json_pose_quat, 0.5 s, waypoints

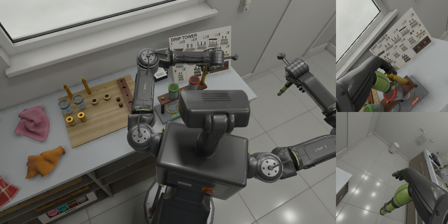R 489 -373 1134, -1 1 -100, 58 -82 -1, 96, tips 15 -12 123, 21 106 124, 4 106 125, -13 107 122, -28 104 102. L 557 39 1083, 1 1 -100, -91 -42 -1, 13, tips 15 -28 125, 25 -57 125, 7 -56 126, -10 -43 56, -22 -42 51. Base. Camera -262 68 1941, 51 10 -85, 23 -97 3
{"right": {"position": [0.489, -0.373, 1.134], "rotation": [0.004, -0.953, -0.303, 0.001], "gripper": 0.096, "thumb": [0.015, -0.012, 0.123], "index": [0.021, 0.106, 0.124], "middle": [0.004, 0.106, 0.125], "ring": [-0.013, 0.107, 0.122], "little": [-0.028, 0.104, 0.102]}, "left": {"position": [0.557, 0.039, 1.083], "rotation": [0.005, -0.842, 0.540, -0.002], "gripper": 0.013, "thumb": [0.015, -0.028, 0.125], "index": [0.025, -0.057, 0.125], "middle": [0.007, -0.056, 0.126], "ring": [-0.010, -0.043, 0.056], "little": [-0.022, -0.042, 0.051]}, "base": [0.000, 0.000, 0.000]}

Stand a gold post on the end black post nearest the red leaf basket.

{"right": {"position": [0.489, -0.374, 1.134], "rotation": [0.003, -0.953, -0.303, 0.002]}, "left": {"position": [0.557, 0.038, 1.090], "gripper": 0.029, "thumb": [0.015, -0.020, 0.124], "index": [0.025, -0.068, 0.125], "middle": [0.007, -0.069, 0.125], "ring": [-0.010, -0.042, 0.057], "little": [-0.021, -0.041, 0.051]}}
